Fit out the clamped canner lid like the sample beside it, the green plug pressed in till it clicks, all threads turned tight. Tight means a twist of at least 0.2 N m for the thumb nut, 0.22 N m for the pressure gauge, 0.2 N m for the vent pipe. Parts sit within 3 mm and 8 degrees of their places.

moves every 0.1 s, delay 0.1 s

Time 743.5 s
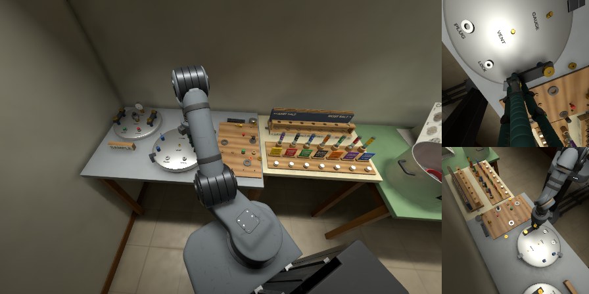C552 R466687395500600500495501600024e479572355 E472551

R500500500500558500500
R500500500500558499500
R500500499500558499500
R500500499501558500500
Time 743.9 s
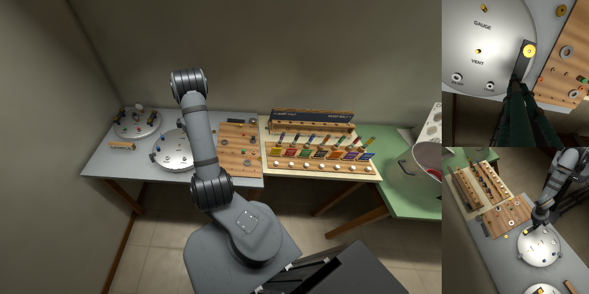C552 R466687395500600499572500569024e478573354 E472551

R500500499501559500500
R500500499500559499500e496505494
R500500499500558499500
R500500499501558500500
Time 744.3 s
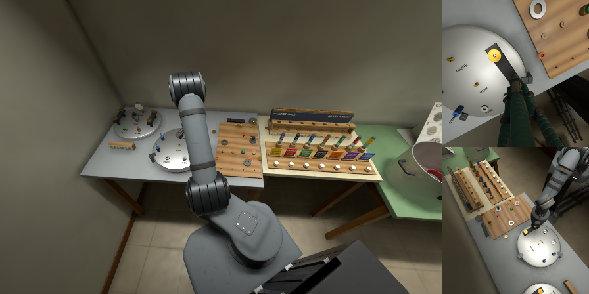C552 R466687395500600499599500490024e476575352 E472551

R500500499501558500500
R499500499500558500500
R499500500500558500500
R499500500500559499500
